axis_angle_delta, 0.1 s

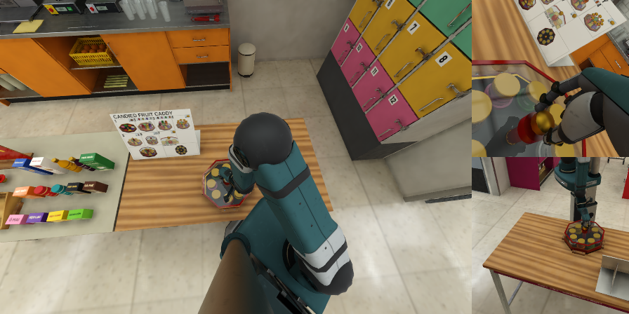R 130 397 128, 0 0 -100, 21 98 0, 4, tips -1 33 124, 31 60 125, 6 45 70. Base. Head 40 66. Camera -14 212 927, 31 26 -91, 64 -77 0

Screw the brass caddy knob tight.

position: 0.0 0.0 0.0; gripper: 0.0; thumb: 1.2 0.8 -0.1; index: -0.7 -1.0 -0.3; middle: 0.0 0.0 0.0
base: 0.0 0.0 0.0
